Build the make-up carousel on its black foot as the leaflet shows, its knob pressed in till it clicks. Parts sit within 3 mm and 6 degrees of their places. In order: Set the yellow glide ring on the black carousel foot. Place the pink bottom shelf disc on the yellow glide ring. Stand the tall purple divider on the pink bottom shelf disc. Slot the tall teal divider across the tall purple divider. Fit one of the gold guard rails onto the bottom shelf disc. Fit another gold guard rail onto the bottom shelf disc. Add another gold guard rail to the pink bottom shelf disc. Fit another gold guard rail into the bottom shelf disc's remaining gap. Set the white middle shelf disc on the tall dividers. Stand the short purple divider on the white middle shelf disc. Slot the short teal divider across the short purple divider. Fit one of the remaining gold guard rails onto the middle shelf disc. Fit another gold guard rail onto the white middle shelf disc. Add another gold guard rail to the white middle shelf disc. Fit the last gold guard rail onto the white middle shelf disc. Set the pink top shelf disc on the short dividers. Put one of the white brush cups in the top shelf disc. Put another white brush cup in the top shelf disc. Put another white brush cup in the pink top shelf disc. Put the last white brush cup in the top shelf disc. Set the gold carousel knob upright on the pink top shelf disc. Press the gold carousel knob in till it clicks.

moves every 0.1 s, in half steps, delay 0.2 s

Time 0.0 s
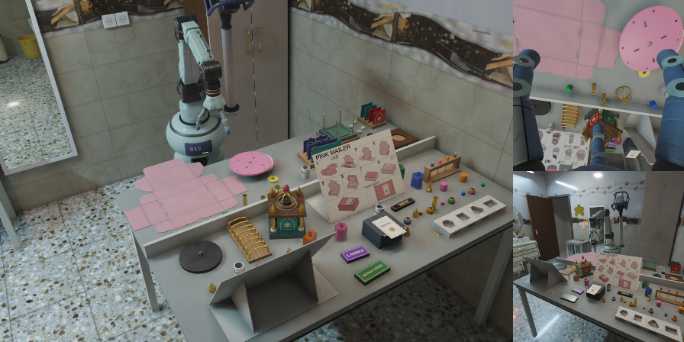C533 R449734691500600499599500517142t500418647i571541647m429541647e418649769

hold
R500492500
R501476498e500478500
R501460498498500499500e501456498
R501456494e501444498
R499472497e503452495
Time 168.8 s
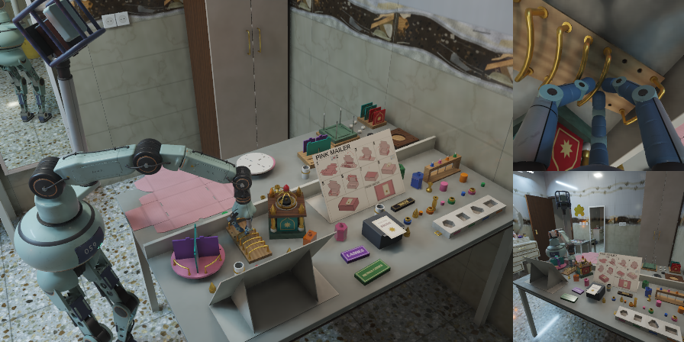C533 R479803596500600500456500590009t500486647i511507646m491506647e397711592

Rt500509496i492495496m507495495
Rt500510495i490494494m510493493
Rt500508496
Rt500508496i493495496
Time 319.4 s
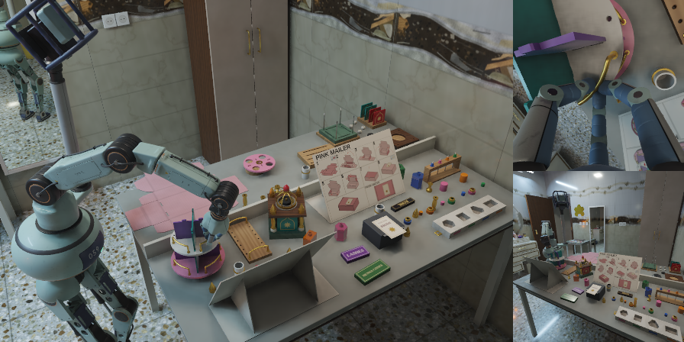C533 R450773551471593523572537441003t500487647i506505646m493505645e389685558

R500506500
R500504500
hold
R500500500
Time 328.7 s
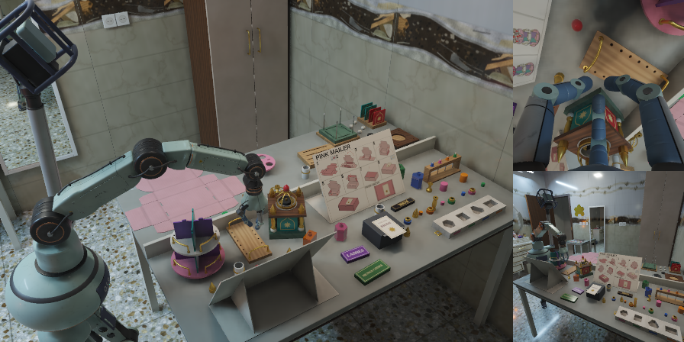C533 R490776571500600500457500590018t500483647i514508646m485509646e411687550

R500522500
hold
hold
hold
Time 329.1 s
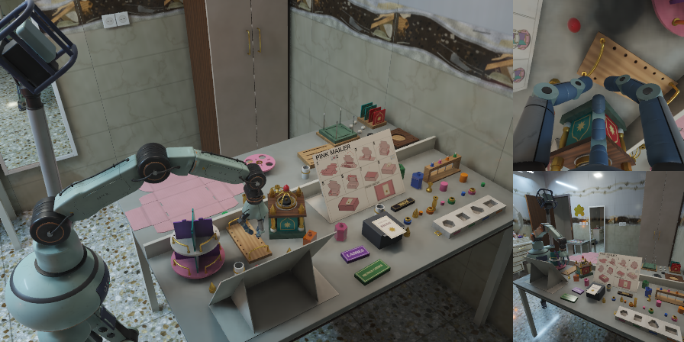C533 R490785571500600500456500590018t500483647i514508646m485509646e412691550

hold
R503520499
R503540499
R503554499
R503556499
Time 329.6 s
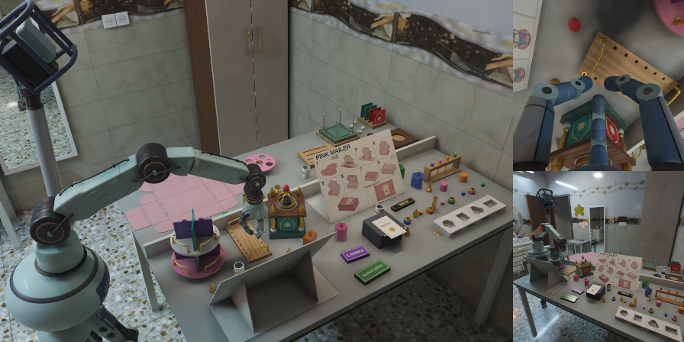C533 R490786571500600500456500590018t500483647i514508646m485509646e413692550

R503550499
R501542498
R501534498
R501524498
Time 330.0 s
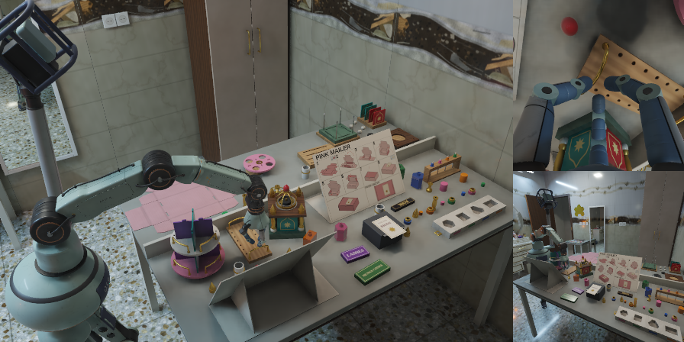C533 R491798571500600500456500590018t500483647i514508646m485509646e415699551

R500514500
hold
hold
hold
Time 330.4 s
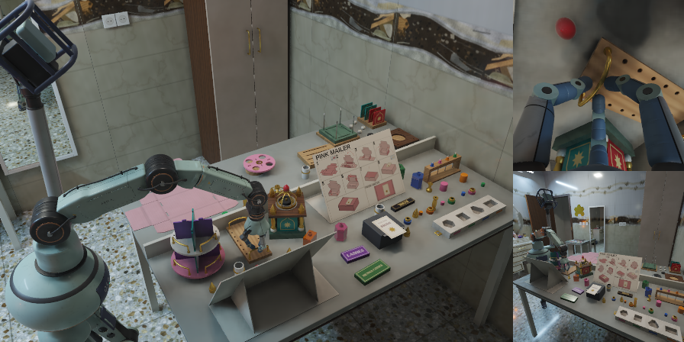C533 R491803571500600500456500590018t500483647i514508646m485509646e416702551

Rt500505500i496498500m504498500
hold
Rt500505500i496498500m504498500
Rt500505500i496497500m504497500
Rt500500499i500499500m504497500
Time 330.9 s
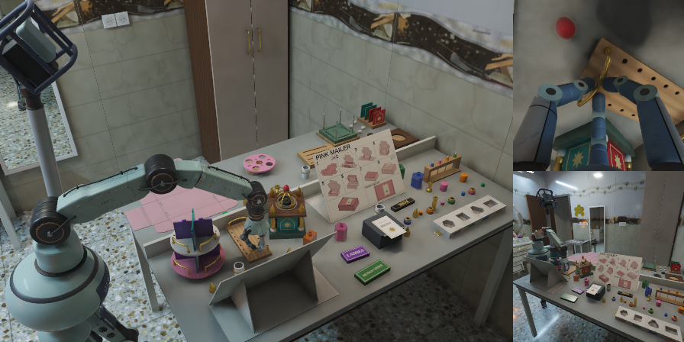C533 R491803571500600500456500590011t500487647i512507647m488507647e416702551

Ri501500500m505497500
Rt500499499m505496499
Rm505496499
Rt500504499i495497498m504497497
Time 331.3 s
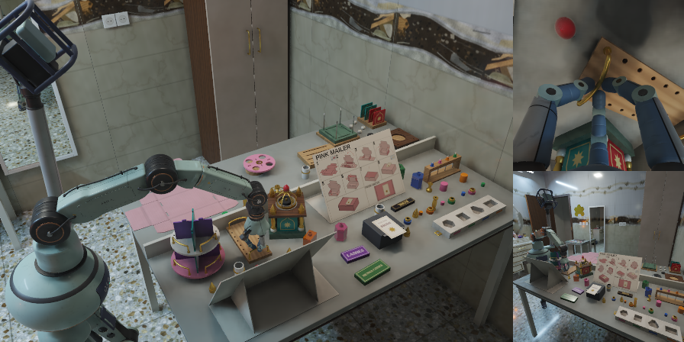C533 R491803571500600500456500590009t500486647i511507647m492506647e416702551

Rt500507497i491495496m507495495
Rt500510495i488493493m510493492
Ri492494495
Rt500509496i491494495m509493494
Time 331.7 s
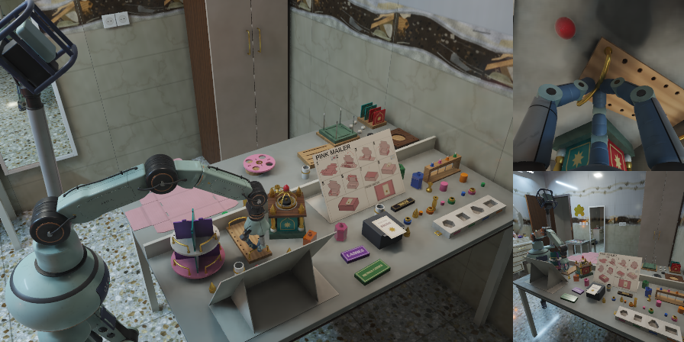C533 R491803571500600500456500590004t500487646i508505646m495505646e416702551

Rm508493495
hold
hold
R500474500
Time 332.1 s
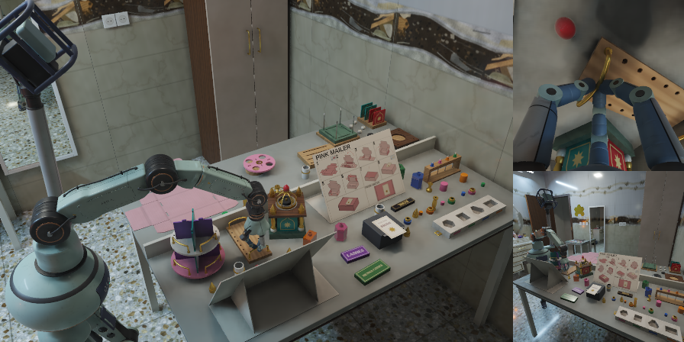C533 R491803571500600500456500590003t500487646i507505645m495504646e416702551

R500444500
R500414500500504500500
R500396500499508502500
R497382501499514502500
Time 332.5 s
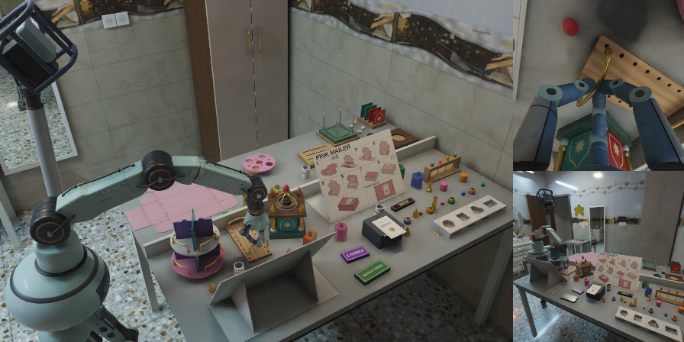C533 R491795571500600500457500590003t500487646i507505645m495504646e415698550

R492380502499520502500
R476378507497530501500
R457384511496538503500
R442390513496544503500
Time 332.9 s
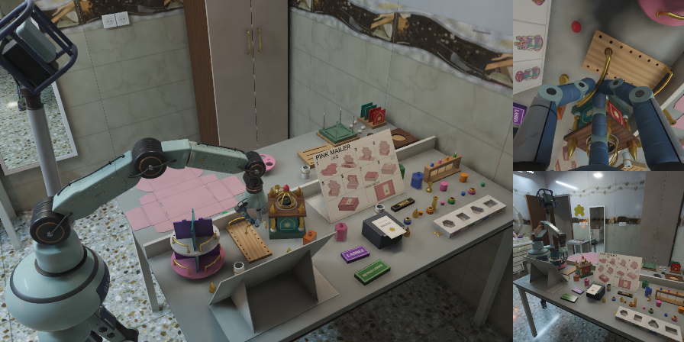C533 R490769571500600499469500595003t500487646i507505645m495504646e410686549

R431396517496548503500
R416418519496556503500
R405444523494562503500
R406476521494560503500
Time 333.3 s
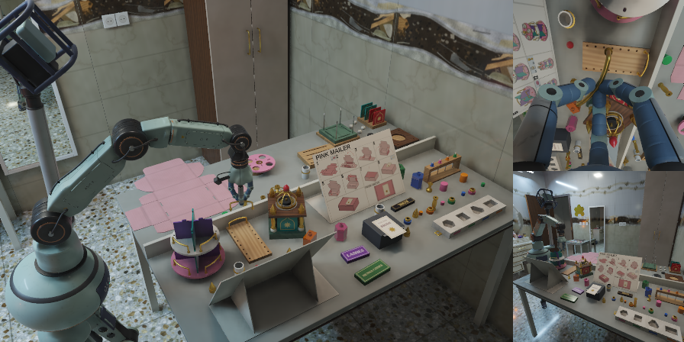C533 R476746574499600497503503600003t500487646i507505645m495504646e398668549

R416504519495556502500
R428520517495548502500
R439522514496540503500
R452520512497532501500
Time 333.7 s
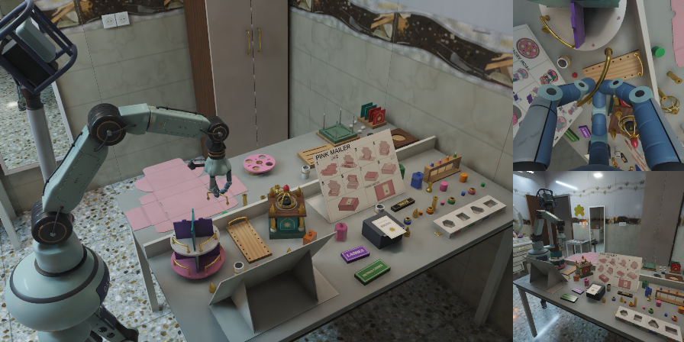C533 R456742578497600495546506589003t500487646i507505645m495504646e384654549

R464516507497524501500
R481510505
R495504502499504502500
hold
